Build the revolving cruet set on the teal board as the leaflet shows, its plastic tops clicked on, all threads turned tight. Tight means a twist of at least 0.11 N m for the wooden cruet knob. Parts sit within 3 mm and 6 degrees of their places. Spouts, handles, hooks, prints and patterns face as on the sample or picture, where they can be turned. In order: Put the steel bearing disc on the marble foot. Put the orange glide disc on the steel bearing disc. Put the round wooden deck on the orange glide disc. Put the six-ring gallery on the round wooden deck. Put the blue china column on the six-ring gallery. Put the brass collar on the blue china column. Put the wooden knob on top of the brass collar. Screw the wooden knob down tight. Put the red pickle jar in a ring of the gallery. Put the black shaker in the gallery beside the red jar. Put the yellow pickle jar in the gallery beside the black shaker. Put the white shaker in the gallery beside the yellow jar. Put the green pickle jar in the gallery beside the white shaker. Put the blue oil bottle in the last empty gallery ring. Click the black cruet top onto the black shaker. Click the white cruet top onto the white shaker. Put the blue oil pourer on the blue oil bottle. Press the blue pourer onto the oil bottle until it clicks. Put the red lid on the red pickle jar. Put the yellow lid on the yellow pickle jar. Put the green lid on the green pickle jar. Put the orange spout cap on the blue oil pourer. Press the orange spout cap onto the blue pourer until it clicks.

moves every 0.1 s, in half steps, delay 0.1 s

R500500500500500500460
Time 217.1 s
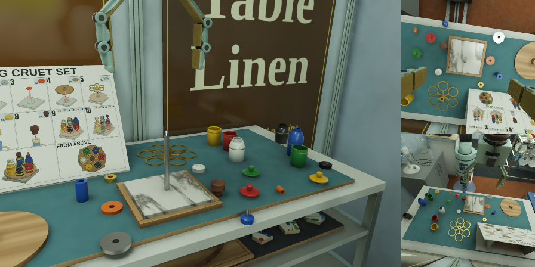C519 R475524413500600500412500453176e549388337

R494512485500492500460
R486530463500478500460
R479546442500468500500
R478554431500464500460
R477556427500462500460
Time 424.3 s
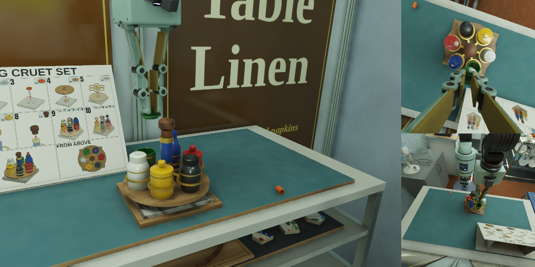C519 R468545421501600501421502438013e538400348

R498564495
R502534499
R501516502
hold
hold
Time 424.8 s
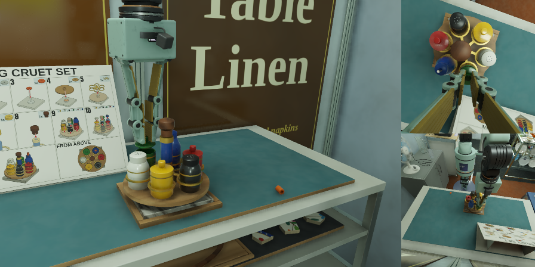C519 R467560419500600500421500438013e533405352

hold
R499508498497500499500
R499516498495500498500
R500520500495500498500
R500516500
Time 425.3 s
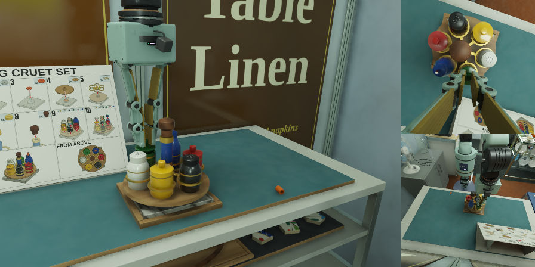C519 R467562419501600498421500438013e532406353

R500508500
R500506500500500500510
R500502500500500500509
hold
hold
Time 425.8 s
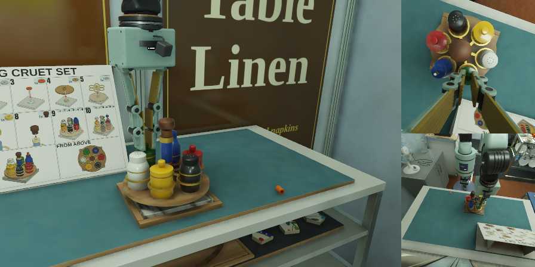C519 R467564419501600497421499439013e532408354

hold
hold
hold
hold
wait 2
R501466502495502498500
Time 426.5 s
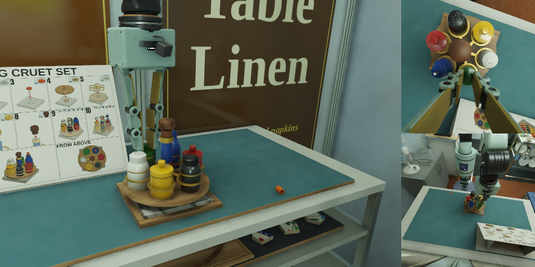C519 R467564419501600497421499439022e531408354

R503432503489504494500
R513404505481506491500
R524402509473510488500
R542416521467512484500
R561440530464512483500
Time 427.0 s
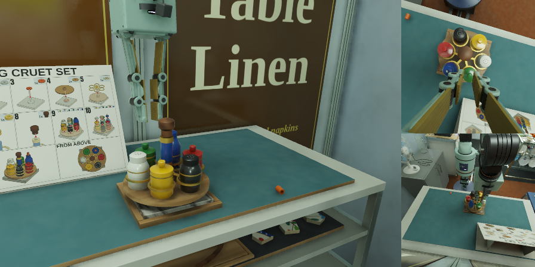C519 R470545420507598484418497443022e534407356

R578478534462512482500
R592504530463512481506
R597530521466510482500
R600544509469510483500
R600556500471510484500
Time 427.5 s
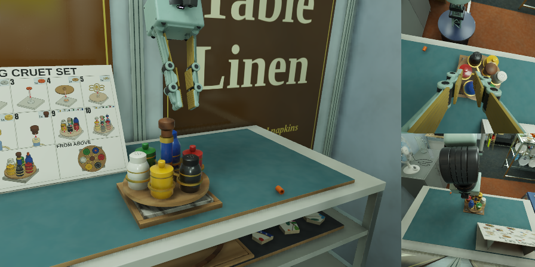C519 R491543427517588456412494453028e538420374

R600560493472508486500
R597562488472508486500
R596562489474508485500
R594564490474508485500
R593562488477506486500
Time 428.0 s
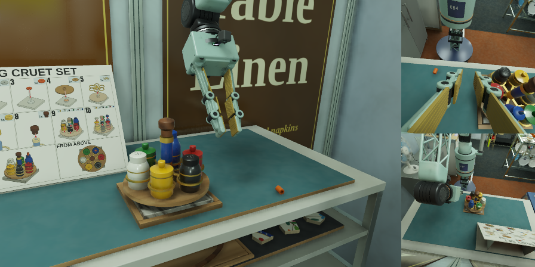C519 R516558426522573435407494463028e546434390

R594564490480506489500
R593562488480506489500
R591564489477506488500
R586566491475508487500
R562554492475508487500
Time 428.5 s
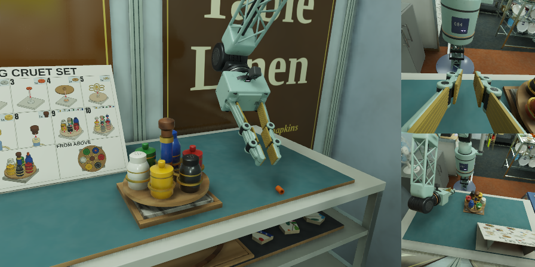C519 R539574423523557421405496470028e555449405

R540540496477506486500
R514524498485502491500
R504514500494500496500
R499502498
hold
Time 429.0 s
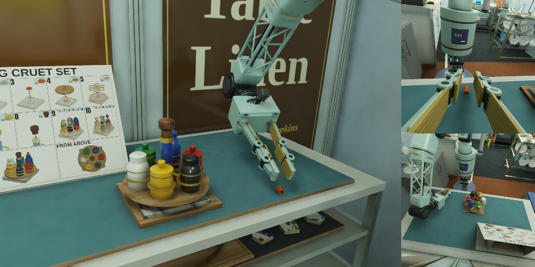C519 R547582422522543413403499475028e559466414

hold
R500520500
R497538499502498499500
R497542499
R497528499
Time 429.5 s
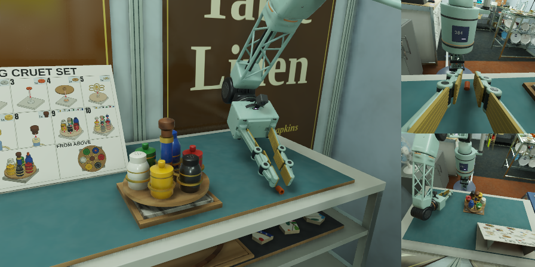C519 R546587422523544413403500474028e558469415

R503516501
R500506500
R500500500
R500500500501500502480
R500500500
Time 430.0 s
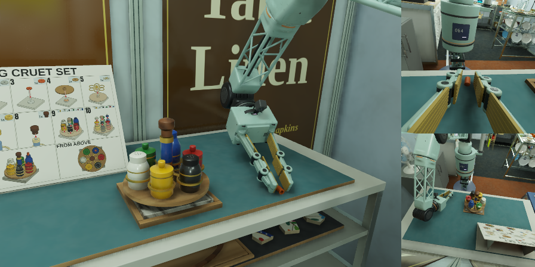C519 R546590422524544413403500474028e557472416

hold
hold
hold
hold
hold
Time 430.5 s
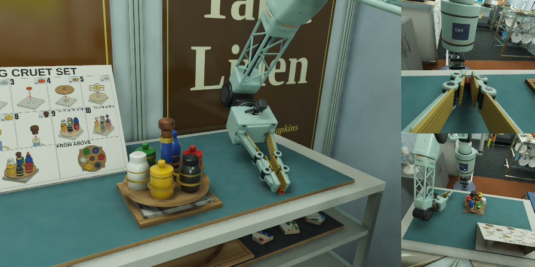C519 R546590422523544413403499474012e557471416

R500500500500500500495
R500500500500500500504
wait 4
R500486500504496505500
R498472501512490512500
R492466501520484520500
R484468503522480525500
R475470502523480527500
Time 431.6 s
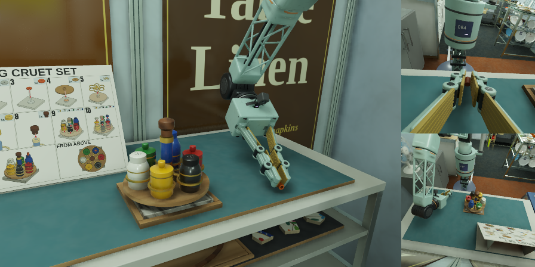C519 R546585422524551418405494468012e557462412

R469466503523480527500
R458462503525480526500
R451456504525480526500
R443452503523480527500
R436448504523480527500
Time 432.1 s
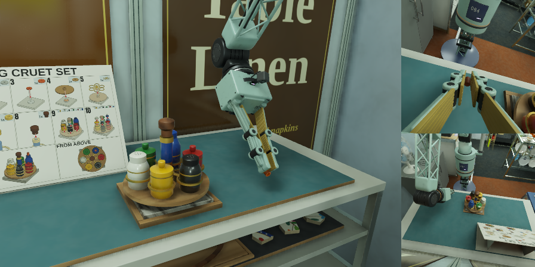C519 R537577423524571434416480449012e554439398

R428446505524480529500
R428448505524480529500
R435452507522480530500
R443460503521482528500
R447462504521482528500
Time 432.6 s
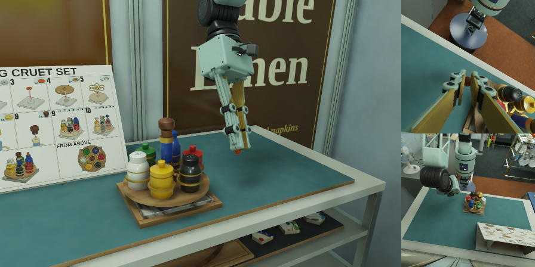C519 R519564424515587453434474430012e552418381

R444462503522482530500
R438456503522480530500
R433454505524480529500
R433456505524480529500
R437462506522480530500
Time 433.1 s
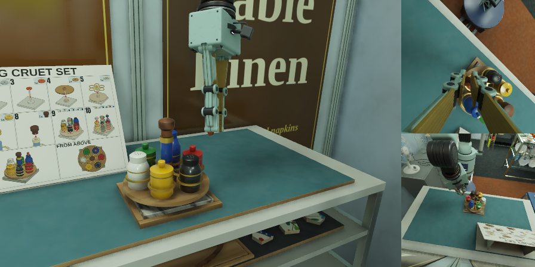C519 R502552425498597474457476413012e555401364

R447470504522482530500
R453478503522482530500
R461484502522480530500
R466492502522480530500
R473500503522480530500
